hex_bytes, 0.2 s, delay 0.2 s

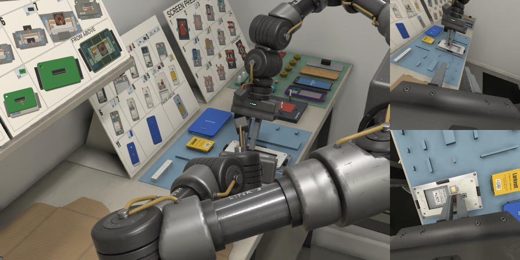R 165 782 1344, -12 96 -27, -91 0 41, 10. L 144 678 1085, 20 44 88, 97 1 -23, 40. Base. Camera 823, 2 49 87, 100 -4 0

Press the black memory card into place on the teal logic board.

7FF7FE805800800800EDC800800800800800800A36800800800
